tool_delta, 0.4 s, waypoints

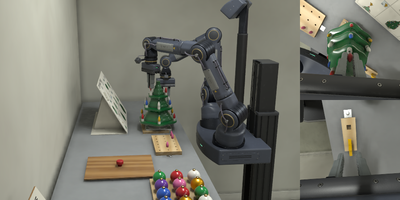R 92 562 2175, 0 100 0, -100 0 -9, 26. L 4 429 1917, 0 100 0, -58 0 82, 12. Base. Camera 1524, 0 26 97, 100 0 0

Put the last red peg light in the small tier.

R500500500 L500499501500500500496 B500501500
